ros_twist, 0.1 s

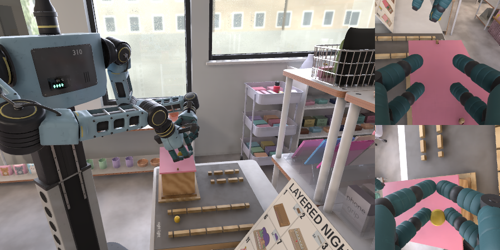R 458 164 223, 8 57 -82, 54 -72 -45, 0, tips 19 -9 129, 19 7 127, -19 15 130, -19 -15 130. L 371 279 212, 40 -84 -38, -87 -47 13, 30, tips 19 24 131, 19 -23 131, -19 -23 131, -19 23 131. Base. Camera 884 -422 637, -53 75 -39, 82 57 -2

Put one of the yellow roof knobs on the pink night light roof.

right_twist: {linear: {x: -0.026, y: -0.010, z: -0.020}, angular: {x: -0.28, y: -0.45, z: 0.34}}
right_gripper: {position: 0.000}
right_thumb: {thumb_x: 0.000, thumb_y: 0.000, thumb_z: 0.000}
right_index: {index_x: 0.000, index_y: 0.000, index_z: 0.000}
right_middle: {middle_x: 0.000, middle_y: 0.000, middle_z: 0.000}
right_ring: {ring_x: 0.000, ring_y: 0.000, ring_z: 0.000}
left_twist: {linear: {x: 0.000, y: 0.000, z: 0.000}, angular: {x: 0.00, y: 0.00, z: 0.00}}
left_gripper: {position: 0.031}
left_thumb: {thumb_x: 0.000, thumb_y: 0.000, thumb_z: 0.000}
left_index: {index_x: 0.000, index_y: 0.000, index_z: 0.000}
left_middle: {middle_x: 0.000, middle_y: 0.000, middle_z: 0.000}
left_ring: {ring_x: 0.000, ring_y: 0.000, ring_z: 0.000}
cmd_vel: {linear: {x: 0.000, y: 0.000}, angular: {z: 0.00}}
